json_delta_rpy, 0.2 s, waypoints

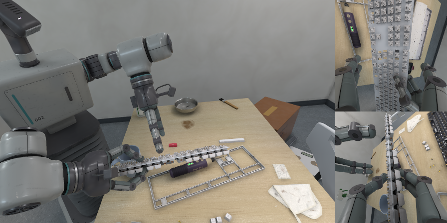R 704 67 236, 5 85 -52, 57 -45 -69, 15, tips 0 -15 144, 12 16 146, -12 19 146. L 701 145 272, 41 -17 -89, 72 -54 44, 126, tips 0 75 145, 12 -74 147, -12 -74 147. Camera 1000 -61 581, -65 55 -53, 69 71 -11

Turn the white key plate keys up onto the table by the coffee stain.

{"right": {"position": {"x": -4.6, "y": 2.5, "z": 6.4}, "rotation": {"roll": -7.8, "pitch": -9.9, "yaw": 1.2}, "grip": 0.01, "thumb": {"thumb_x": 0.0, "thumb_y": 33.1, "thumb_z": -20.1}, "index": {"index_x": 0.0, "index_y": -28.4, "index_z": -13.6}, "middle": {"middle_x": 0.0, "middle_y": -31.9, "middle_z": -16.0}}, "left": {"position": {"x": 2.6, "y": -2.6, "z": 4.0}, "rotation": {"roll": 3.6, "pitch": 2.8, "yaw": 0.6}, "thumb": {"thumb_x": 0.0, "thumb_y": 0.2, "thumb_z": -0.1}, "index": {"index_x": 0.0, "index_y": 0.2, "index_z": 0.0}, "middle": {"middle_x": 0.0, "middle_y": -0.2, "middle_z": -0.1}}}
